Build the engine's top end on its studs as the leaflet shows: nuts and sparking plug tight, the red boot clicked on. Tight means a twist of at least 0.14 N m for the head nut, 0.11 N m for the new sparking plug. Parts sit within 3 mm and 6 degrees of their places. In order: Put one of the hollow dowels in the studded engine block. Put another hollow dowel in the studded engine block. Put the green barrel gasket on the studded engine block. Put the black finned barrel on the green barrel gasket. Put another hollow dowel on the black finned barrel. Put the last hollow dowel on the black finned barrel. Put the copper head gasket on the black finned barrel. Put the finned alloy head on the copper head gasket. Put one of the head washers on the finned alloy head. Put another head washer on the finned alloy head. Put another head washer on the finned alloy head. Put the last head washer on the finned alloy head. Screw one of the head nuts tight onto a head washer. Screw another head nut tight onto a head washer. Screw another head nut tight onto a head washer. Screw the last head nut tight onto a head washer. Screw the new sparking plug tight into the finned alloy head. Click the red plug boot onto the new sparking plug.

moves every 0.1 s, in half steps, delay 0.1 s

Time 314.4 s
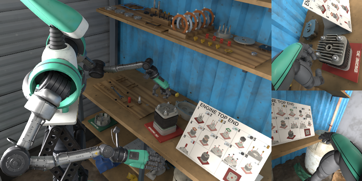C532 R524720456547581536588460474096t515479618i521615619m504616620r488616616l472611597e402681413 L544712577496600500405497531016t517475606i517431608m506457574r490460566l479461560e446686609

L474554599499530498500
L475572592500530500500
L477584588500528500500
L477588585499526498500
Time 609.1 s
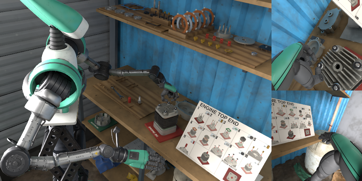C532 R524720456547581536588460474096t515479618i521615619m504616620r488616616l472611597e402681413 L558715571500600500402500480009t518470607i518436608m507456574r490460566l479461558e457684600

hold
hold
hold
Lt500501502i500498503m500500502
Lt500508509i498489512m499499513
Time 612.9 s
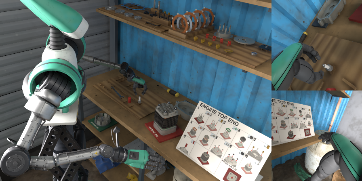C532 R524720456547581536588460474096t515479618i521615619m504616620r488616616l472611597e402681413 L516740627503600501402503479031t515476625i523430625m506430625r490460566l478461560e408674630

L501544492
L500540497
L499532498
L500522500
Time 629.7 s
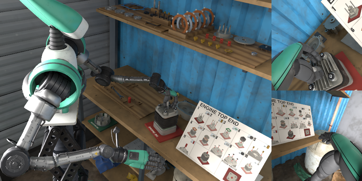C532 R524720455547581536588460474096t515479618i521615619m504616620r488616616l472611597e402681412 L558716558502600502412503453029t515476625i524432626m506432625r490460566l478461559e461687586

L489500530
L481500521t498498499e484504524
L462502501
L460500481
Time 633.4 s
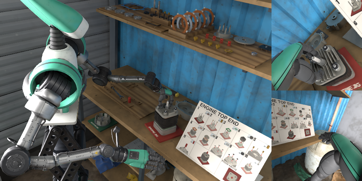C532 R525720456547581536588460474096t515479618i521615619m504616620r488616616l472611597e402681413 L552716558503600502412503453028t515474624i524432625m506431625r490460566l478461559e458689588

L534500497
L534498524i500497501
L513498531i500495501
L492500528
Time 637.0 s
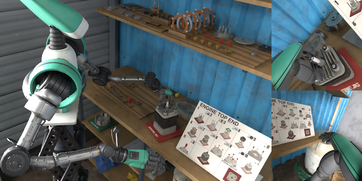C532 R524720456547581536588460474096t515479618i521615619m504616620r488616616l472611597e402681413 L551716558503600502412503453030t515475624i524428626m506432625r490460566l479461559e457689589

L536500499i500502500
L535500523
L512500529i500499500
L492498528
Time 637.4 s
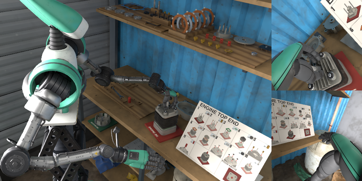C532 R524720455547581536588460474096t515479618i521615619m504616620r488616616l472611597e402681412 L557716558502600502412503453028t515475624i524432625m506432625r490460566l478461559e461687587

L489498530
L480500522
L462500501e474512522
L460500481
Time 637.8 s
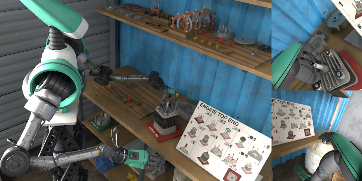C532 R524720456547581536588460474096t515479618i521615619m504616620r488616616l472611597e402681412 L555716563503600502412503453030t515476625i524432625m506432625r490460566l479461559e458688590

L487502472
L511500467i500503500
L515500461i500505499
L521500472t501500500
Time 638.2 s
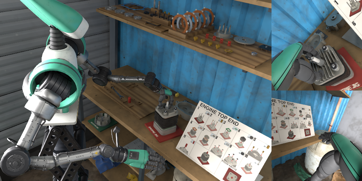C532 R524720456547581536588460474096t515479618i521615619m504616620r488616616l472611597e402681412 L551716558503600502412503453030t514475624i524428626m506432625r490460566l478461559e457689590

L536500499i500501500
L535500523
L512500529
L492498528
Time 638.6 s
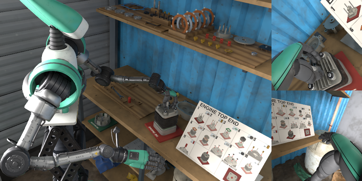C532 R524720455547581536588460474096t515479618i521615619m504616620r488616616l472611597e402681412 L557716557502600502412503453028t515475624i524432625m506432625r490460566l479461559e461686587

L489498530
L480500522
L462500501t498497499
L457500487
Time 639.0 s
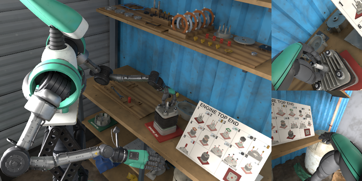C532 R524720456547581536588460474096t515479618i521615619m504616620r488616616l472611597e402681412 L555716562503600502412503453030t516477625i524432625m506432625r490460566l479461559e458688590

L473502489t500499500
L489502493
Li499508499
Li499509498
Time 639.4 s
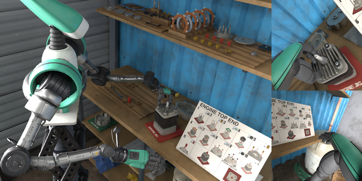C532 R525720456547581536588460474096t515479618i521615619m504616620r488616616l472611597e402681412 L549716561503600502412504453031t515474624i525425626m506432625r490460566l479461559e454690592

L501500492i499511498
L512500480i499512498
L517500467i499512498
L515500459i499512498
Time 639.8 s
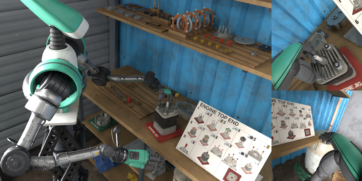C532 R525720456547581536588460474096t515479618i521615619m504616620r488616616l472611597e402681412 L551716560503600502412503453029t515474624i524428626m506432625r490460566l479461559e457689589

L518500469i499509498
L534500497i499504499e523482493
L536500524i500496501
L513498531i501494502
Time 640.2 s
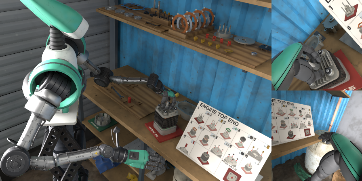C532 R524720456547581536588460474096t515479618i521615619m504616620r488616616l472611597e402681412 L555716555502600502412503453025t514475624i523438624m506431625r490460566l478461559e460687586

L492500528
L486500530i500497500
L480500522
L462500501
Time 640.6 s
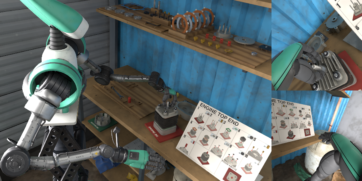C532 R524720456547581536588460474096t515479618i521615619m504616620r488616616l472611597e402681412 L555716562503600502412503453029t516477625i524432625m506432625r490460566l479461559e458687591

L460500481
L487500472
L511500467
L516500460i500506499
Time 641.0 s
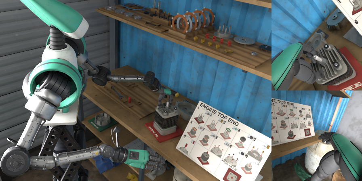C532 R524720456547581536588460474096t515479618i521615619m504616620r488616616l472611597e402681413 L550716560503600502412503453030t515474624i524426626m506432625r490460566l479461559e456689591

L519500470i500506499
L536500499i500502500
L535500523
L512498529i500499500m500501500
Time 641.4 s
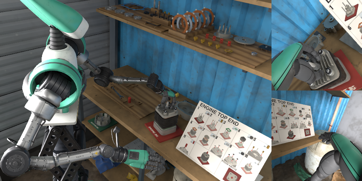C532 R524720456547581536588460474096t515479618i521615619m504616620r488616616l472611597e402681413 L555716556502600502412503453028t515475624i524433625m506431625r490460566l478461559e460687586

L492498528
L487500532
L480500522
L460500502t497497499
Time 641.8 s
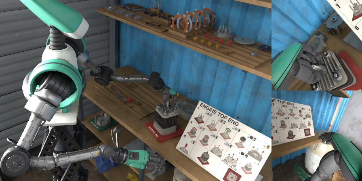C532 R524720456547581536588460474096t515479618i521615619m504616620r488616616l472611597e402681412 L556716561503600502412503453030t517477625i524432625m506432625r490460566l479461559e459687589

L457500487e475514516
L473500489t499500500
Lt500501500
Li499507499
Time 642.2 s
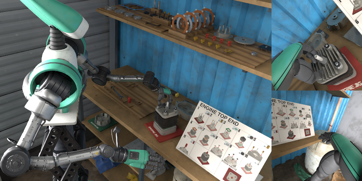C532 R525720456547581536588460474096t515479618i521615619m504616620r488616616l472611597e402681412 L549715561503600502412504453030t514474624i524426626m506432625r490460566l479461559e455689592

Li499509499
L499500496500496500500t501501500m500499500
L503500495500488500500i499509499
L511500491500478500500i499510499
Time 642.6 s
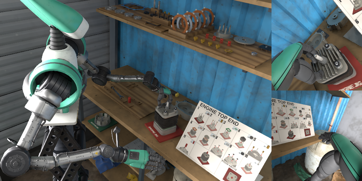C532 R525720456547581536588460474096t515479618i521615619m504616620r488616616l472611597e402681412 L549715561503600502412504452031t515475624i524426626m506432625r490460566l479461559e455689592

L518500487500466500500
L520500486500464500500i500508498
L515500487500472500500
L509498492500482500500i500504499
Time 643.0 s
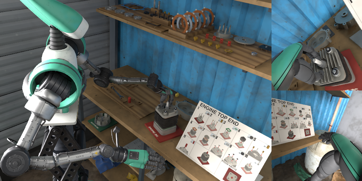C532 R524720456547581536588460474096t515479618i521615619m504616620r488616616l472611597e402681412 L552716560503600502424503435029t515476624i523433625m506431625r490460566l479461559e460688585

Li500501500
Li500497501
Li500496500
hold
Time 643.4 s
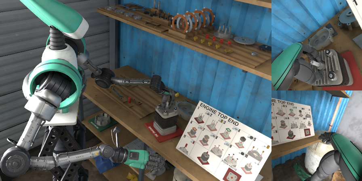C532 R524720456547581536588460474096t515479618i521615619m504616620r488616616l472611597e402681412 L554716559502600502430503429028t515476624i524434625m506431625r490460566l478461559e462687582

L500500500500506500500i500501500m500501500
L503500503500520500500t500494499i500504500m500503499r500499499l500500499e494498524
L503502503500524500500t500496500i500502500m500504500r500499500l501500500
Li500504500m500505500e497496524
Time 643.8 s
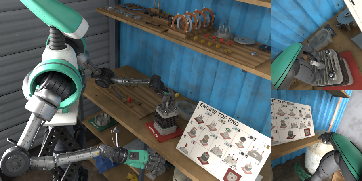C532 R524720456547581536588460474096t515479618i521615619m504616620r488616616l472611597e402681412 L554716559502600502426503433027t515475624i524434625m506432625r490460566l478461559e461687583

Lt500498501r500500501l500500501
Lt500497500i500504500m500505500
L500498500t500496500i500504500m500505500
Lt500496500i500505500m500505500
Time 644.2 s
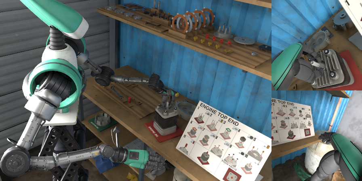C532 R524720456547581536588460474096t515479618i521615619m504616620r488616616l472611597e402681412 L554716559503600502422503438017t515470624i524438625m506438626r490460566l478461560e461687586

Lt500501500i500501500m500501499
Lt500493498i499503499m500504498r500500499l501500499
Lt501485495i498507497m499508496r500500497l501500497
Lt502479493i498510496m499511495
Li498510496r500500497l501500497
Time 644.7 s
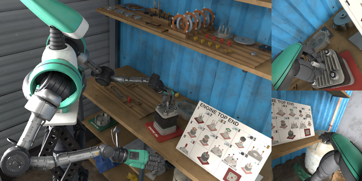C532 R524720456547581536588460474096t515479618i521615619m504616620r488616616l472611597e402681412 L554716559503600502422503438014t515468624i524439625m506439625r490460564l479461558e461687586

Lt501486496i499508498m500508497r500500497l501500497
Lt501488496r500500497
Lr500500497l500500498
Lt501487496r500500497l500500498
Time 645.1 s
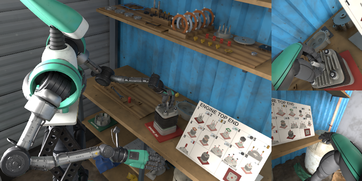C532 R524720456547581536588460474096t515479618i521615619m504616620r488616616l472611597e402681412 L554716559503600502422503438014t515467624i524438625m506439625r490460561l480461555e461687586

hold
Lr500499498l500499498
L500500500500508500500
L500500500500520500500
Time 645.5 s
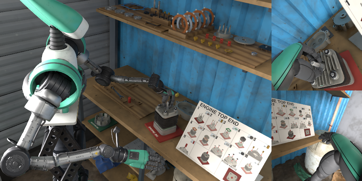C532 R524720456547581536588460474096t515479618i521615619m504616620r488616616l472611597e402681412 L554716559503600502421503438014t515468624i524439626m506439625r491459558l479460552e461687586

L500500500500530500500r499499499l500499499
L500500500500536500500
L500500500500536500500
L500500500498534501500r500499499l500499500
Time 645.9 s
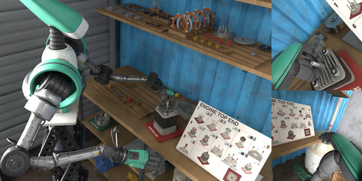C532 R524720456547581536588460474096t515479618i521615619m504616620r488616616l472611597e402681412 L554716559503600502410504457013t516467624i524439625m506440625r490458557l479459551e459687591

L500500500498528501500
L500500500500516500500
hold
hold
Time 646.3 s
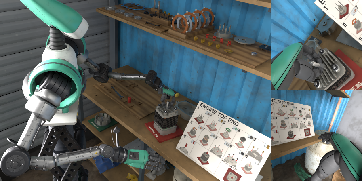C532 R524720456547581536588460474096t515479618i521615619m504616620r488616616l472611597e402681412 L554716559503600501404504472009t516466623i524442625m506440625r490458556l478458551e457687595

L501500502500512500500
L501500502500524500500
L500500503498530501500t501488496m500508497r500499500
L500500503498532501500t500485495i499505498m500509496
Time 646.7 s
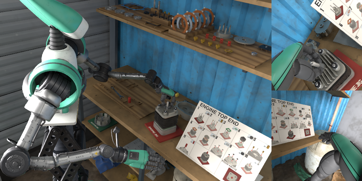C532 R524720456547581536588460474096t515479618i521615619m504616620r488616616l472611597e402681412 L554716559503600501401504486009t517465623i524442625m506441625r490457556l478458551e456686598

L501500502500532500500t500483494i499506498m500510496
L501500502500532500500t499481493i498508497m500511495
L501500502498532501500
L501500502498530501500
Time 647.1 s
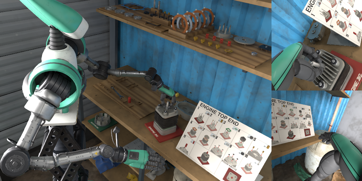C532 R524720456547581536588460474096t515479618i521615619m504616620r488616616l472611597e402681412 L554716559504600500400504507010t517466624i523442625m506441625r490457556l478458551e455685601

L501500502500518500500
hold
hold
L501502502500512500500
